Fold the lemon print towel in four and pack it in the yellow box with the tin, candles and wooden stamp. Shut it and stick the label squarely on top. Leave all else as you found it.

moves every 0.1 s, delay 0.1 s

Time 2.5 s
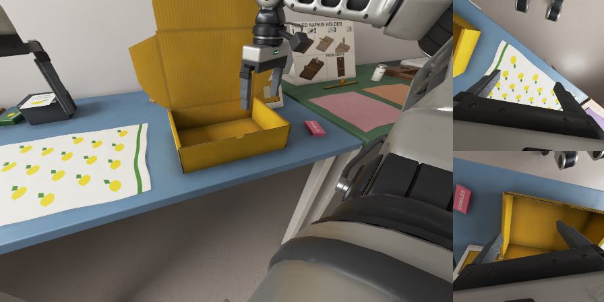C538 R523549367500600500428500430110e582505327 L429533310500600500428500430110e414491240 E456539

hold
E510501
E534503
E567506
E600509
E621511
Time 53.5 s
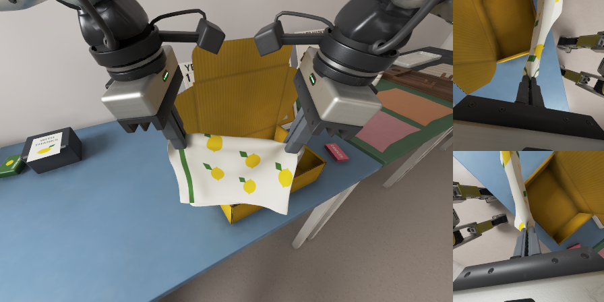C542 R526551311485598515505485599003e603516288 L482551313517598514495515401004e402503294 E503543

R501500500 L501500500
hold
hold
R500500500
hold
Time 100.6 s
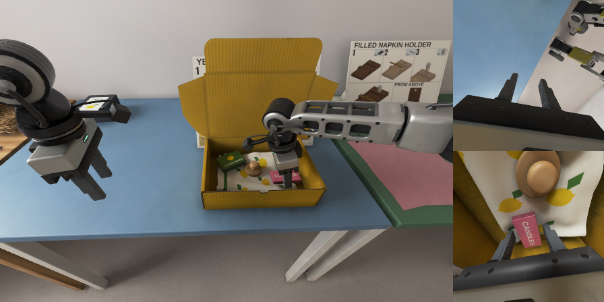C542 R543607340526597500497500600057e588538301 L439576309500600500524500403044e378520271 E503543

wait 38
R500492500 L501496508
R498479500 L503491520500501500500
R496464500 L505485534501502501500
R495452500 L506480545501502501500
R506450500499496500500 L509476550501503501500
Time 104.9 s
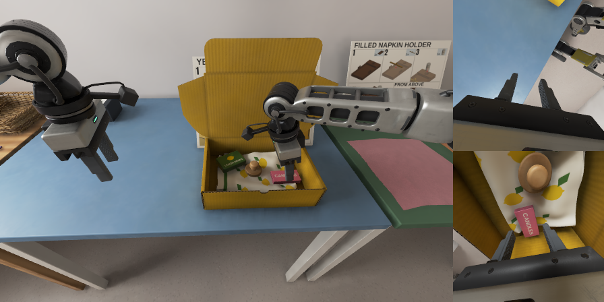C542 R542596340526597501497500600057e588534301 L441571320499600501522501402044e381517276 E503543

R523454501499491501500 L513474552501503500500e529483531
R539464501498487502500 L518472551501504499500e532483530
R549474501497485502500 L522471549502505498500e535484529
R550475501498486505500 L527471546502505497500e538487528
R545470499499489510500 L532471543501505495500e542489527
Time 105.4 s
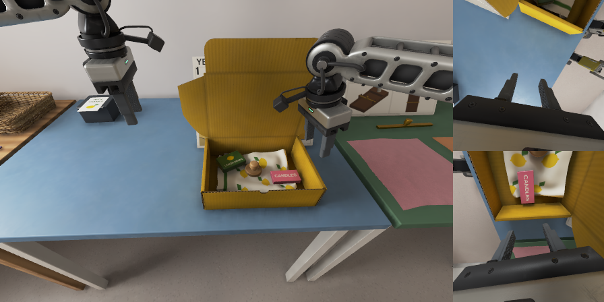C542 R559576340523597503477502597057e600524293 L450556347501600502515501401044e397509293 E503543

R531461497501495517500 L535472538500506494500
R514452496502503524500 L537474533500507493500
R500448500502509527500 L534479526500506494500
R492447509501514526500 L527485520501504495500
R493457524499514518500e489486510 L516491512501502497500
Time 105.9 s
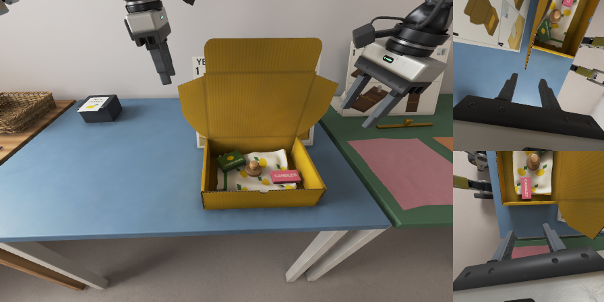C542 R569551340484598507480490597057e614521278 L468543365512599500504499400044e421505305 E503543

R499472542497511507500
R503487548495507499500
R505497543495504494500
R507500537496502492500 L500500500
R506501531497501492500
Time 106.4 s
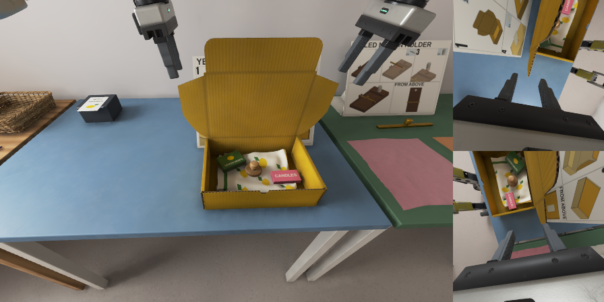C542 R570541360478598503496496600057e600514291 L471541367514599500503500400044e426504307 E503543

R505501525497501493500
R504501518498501495500
hold
hold
R501501501
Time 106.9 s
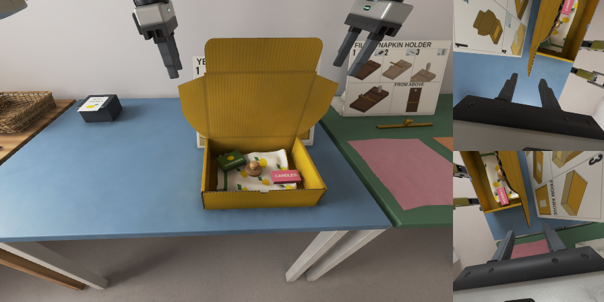C542 R572541370485599499497500600057e578510302 L471541367514599501503500400044e426504307 E503543

hold
R499500501500500499500
R500500500
R498503500500500500488 L502503500
R493511500 L506511500
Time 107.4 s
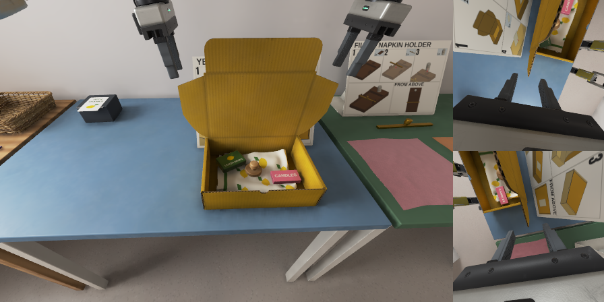C542 R572541370486599500497500600057e577510302 L471541367514599501503500400044e426504307 E503543

R488519500 L509518501
R488522500 L509522501
R489522500 L509521500
R491520499 L508520500
R494516499 L507516500
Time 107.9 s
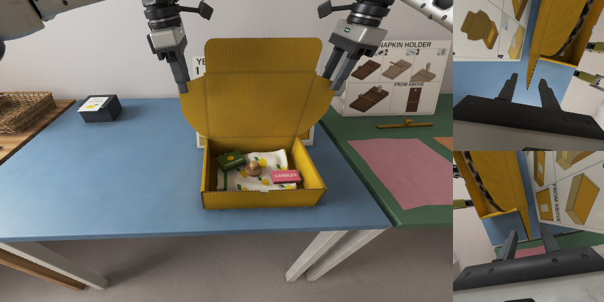C542 R566551370486599500497500600045e583515301 L475551367514599501503500400044e426508308 E503543

R497508500 L504509500
L501502500
R500500500
hold
R500500500500500500460 L500500500500500500460
R500500500500500500460 L500500500500500500460
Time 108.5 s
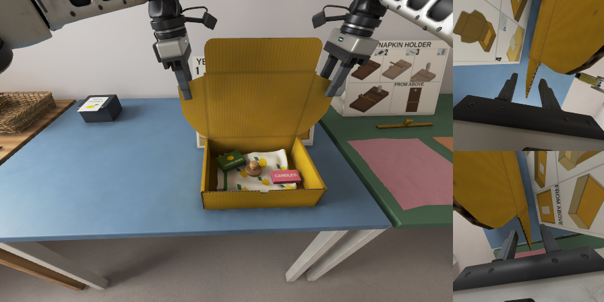C542 R565554370486599500497500600045e585517301 L477554367514599501503500400044e427510309 E503543

R500500500500500500460 L500500500500500500461
hold
hold
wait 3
R500500498500508500500 L501500498500492500500
R499500495500516500500 L501500495500484500500
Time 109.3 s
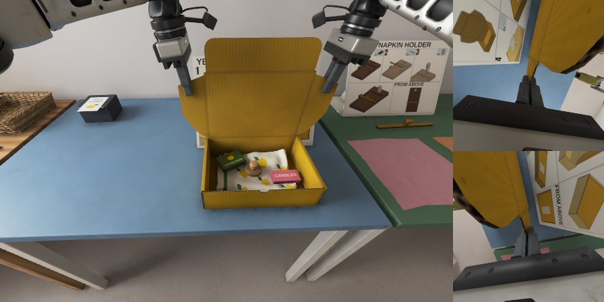C542 R565554370486599499497500600002e585517301 L477554367514599500503500400002e427510309 E503543

R498500492500522500500 L502500493500478500500
R498501492500525500500 L503500492500475500500
R497501492500526500500 L504500492500473500500e494490494
R496501492500526500500 L505500492500473500500
R495501492500527500500 L506500493500473500500
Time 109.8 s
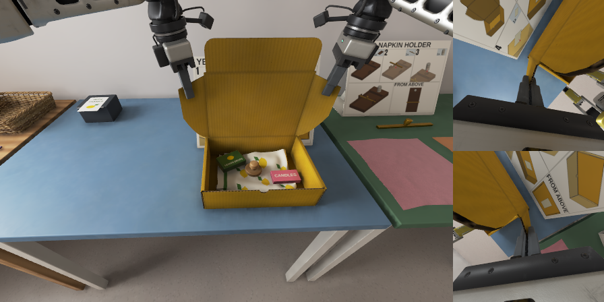C542 R564554366487599505536500593002e593518297 L478554363513599506541500409002e422507307 E503543

R494501492500527500500 L506500493500473500500
R494501493500526500500 L507500493500473500500
R493501493500526500500e506494494 L507500493501474499500
R493502492501526500500e508495492 L508500493502474499500
R492502491502526501500 L508501493503474499500
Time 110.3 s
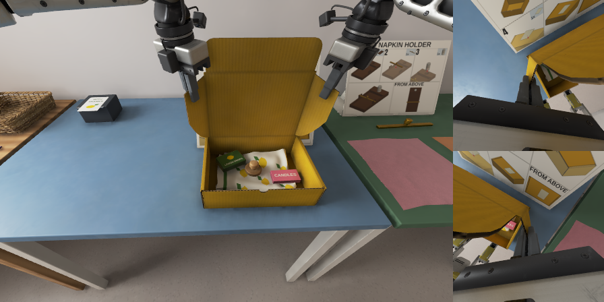C542 R562554362491599512576499566002e599516293 L481554359508599512580501439002e422503305 E503543

R492503490503526501500 L509501492504474499500
R492504490504526502500 L509502491505474498500
R493506487507525503500 L509504489507475498500
R494508485510523503500 L508506486511477498500
R496512481515518504500 L507510481516481498500
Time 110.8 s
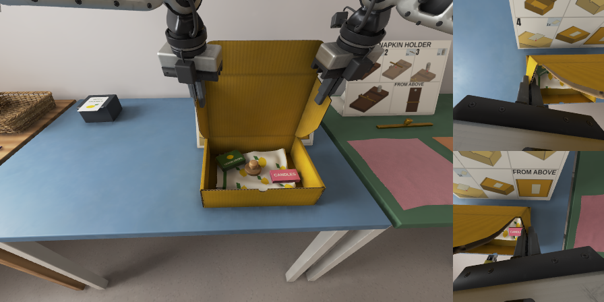C542 R557555356496597524597498523002e604516288 L485556354502597524598502483002e423497302 E503543

R498517477519513503500 L505514477520487498500e500480487
R500522474522508503500 L503518474523493499500
R502524474522504502500 L501520475523496500500
R502522478519501501500 L500519479520498501500
R502518483514501501500 L500515484515498501500
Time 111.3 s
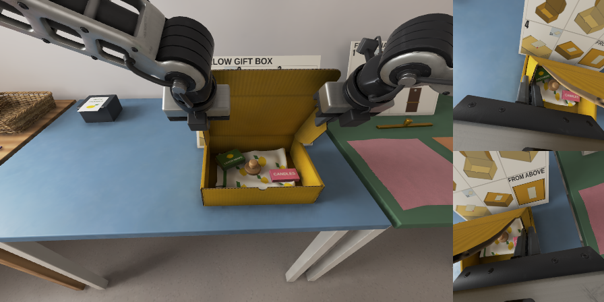C542 R556563344498580560600500503002e618523273 L488564342499580560600500503002e425488297 E503543

R501511491507501501500 L500508491508499500500
R501505497
hold
hold
L500499501500499500540
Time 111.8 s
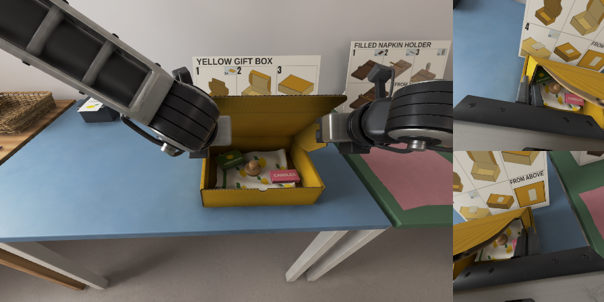C542 R556567340498570571600501503002e622527268 L488568337498571571600500503002e429488298 E503543

L500499500500499500540
L500500500500499500540
L501501500500500500540
L501500500499500500540
L500500500499500500512
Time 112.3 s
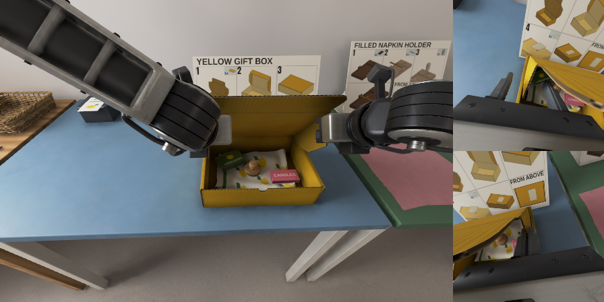C542 R556567340498570572600501503002e622527268 L488568338497570571600500504078e430488298 E503543

L500501498499500500500
L499506485492501499500e496498497
L495510472485501499500e488498495
L476510471482501500500
L460509476481503500500
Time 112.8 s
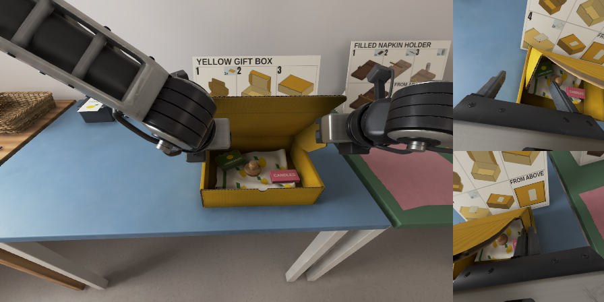C542 R556567340498570572600501503002e622527268 L487570331498578562600500503090e427488297 E503543

L464509481483513498500
L479508485486524496500
L499507488490530494500e460522483
L513506489493533493500e476519491
L520504491496534493500e485518498
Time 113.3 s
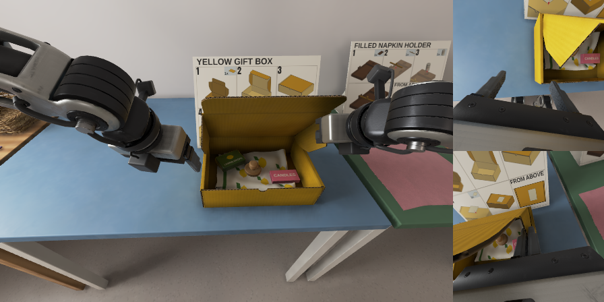C542 R556567340498570572600501503002e622527268 L474574321517592536596493473090e400497287 E503543

L520502493499534492500e488519500
L518501495502533491500
L517498498506532489500
L514495501510530487500
L511492505514528486500
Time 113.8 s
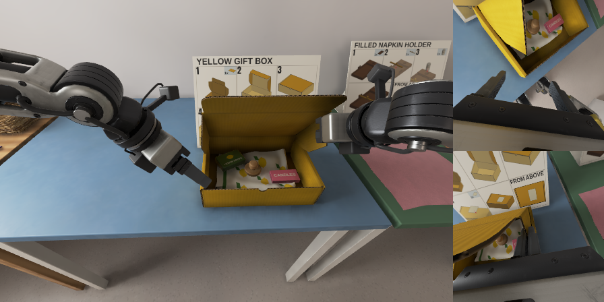C542 R556567340498570572600501503002e622527268 L484575318548587516561481423090e392507287 E503543

L507490509518526485500
L503490512521524486500
L497490516524521488500
L493490520528518489500
L487490524531514490500
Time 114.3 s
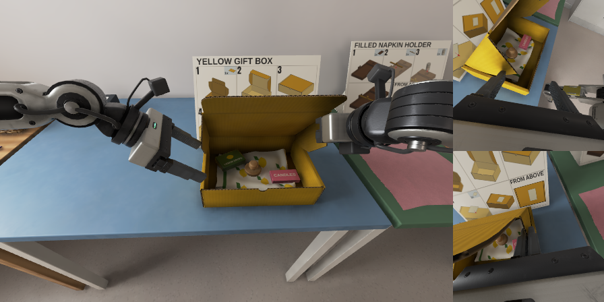C542 R556567340498570572600501503002e622527268 L487570323574566513516502401090e383522282 E503543

L483490526532510491500
L484492525529507493500
L489495523526506495500
L501500519519504496500
L513505515511502498500
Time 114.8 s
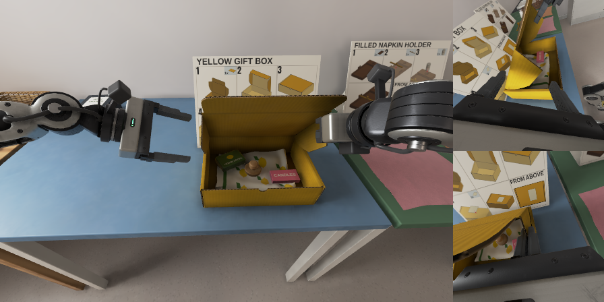C542 R556567340498570572600501503002e622527268 L479565336586543528502552414090e378534274 E503543

L521508512505501499500e512503521
L523510509e514498523
L523510508e513498521
L520508507
L512505504
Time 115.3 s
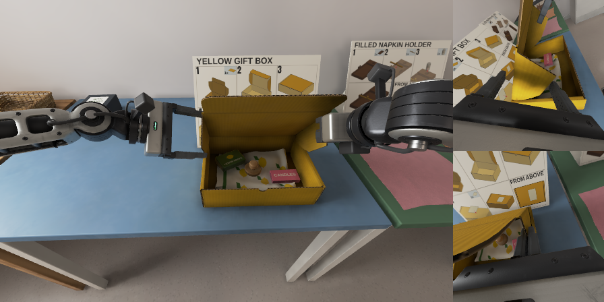C542 R556567340498570572600501503002e622527268 L489569342588537530502560420090e384535284 E503543

hold
hold
hold
R502502500498500500540 L500500500500500500474
R502502500498500500540
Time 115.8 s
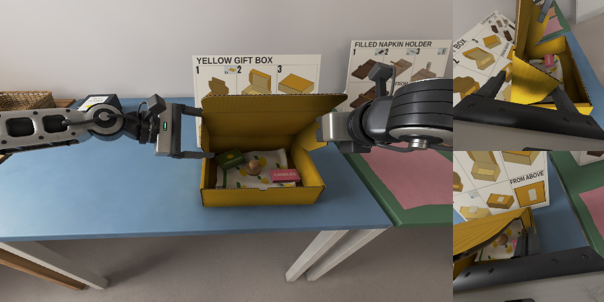C542 R556566340498570572600501503002e622527268 L492570343588537530502560420088e386535286 E503543

R501501501499500500540
hold
R500500498499500500500e499494500
R501505485492500500500e501494497
R504509472486500499500
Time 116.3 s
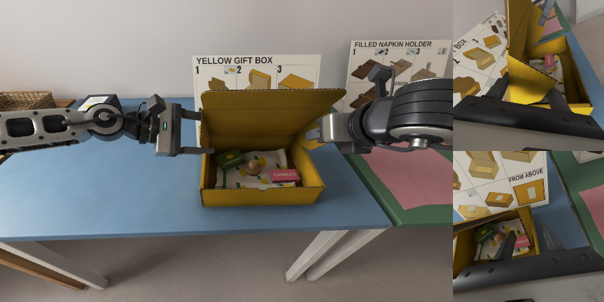C542 R556568338498572569600501503053e622526268 L492570343588537531502560420070e386535286 E503543

R522510471482500499500
R541507479481499498500
R551498496484494496500
R549488512488487493500
R539476526492479489500
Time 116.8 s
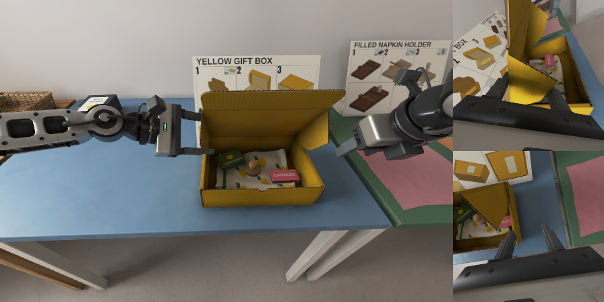C542 R573570330499589545600497509053e626527257 L492570343588537531502560420070e386535286 E503543

R525468534495473486500
R508464535497470485500e486481530
R494462532497469485500e481477534
R479461526497469486500e476475536
R466463521497469488500e472476536
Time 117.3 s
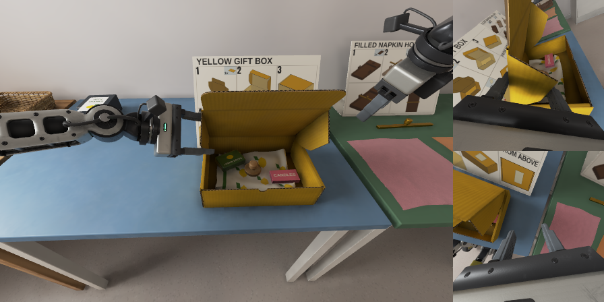C542 R580552346501593536579477557053e621519267 L492570343588537531502560420070e386535286 E503543

R458467514497472490500e470476532
R456473509497476492500
R457478505497480494500
R458481503498482495500
R458483501498484495500
